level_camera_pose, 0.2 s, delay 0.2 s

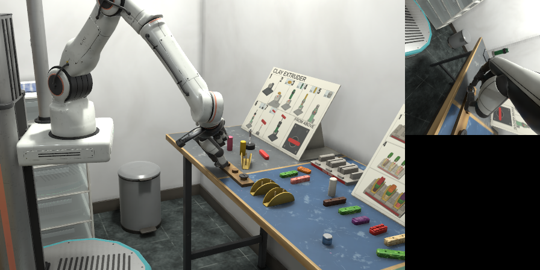R 63 520 1270, 45 87 19, -38 -1 92, 10, tips 24 43 155, 25 86 157, 9 63 92, -15 60 81, -31 59 74. Base. Camera 549, 0 32 95, 100 -1 0
R516630568545587519462499592010t500500500i500500500m500500500r500500500l500500500 B500500500

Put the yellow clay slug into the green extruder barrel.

R516629568545587519462499592000t500505498i501495498l501500500
